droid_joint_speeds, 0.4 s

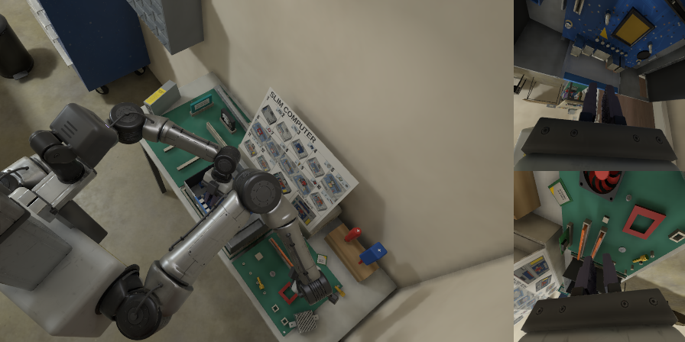R joints 107 3 122 114 -83 -74 142, 387 -494 115, 29 26 -92, -93 -16 -34, 14. L joints 81 -2 -97 73 116 -89 -105, 419 -117 118, -55 -1 -84, 2 -100 0, 12. Torso joints 345. Base. Camera 93 -423 1254, 40 19 -90, 57 -82 8

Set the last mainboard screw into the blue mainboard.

[-0.48, -0.08, -0.16, -0.36, -0.11, 0.42, -0.03, 0.85, 0.00, 0.00, 0.00, 0.00, 0.00, 0.00, 0.00, 0.87, 0.000, 0.000, 0.000, 0.000]
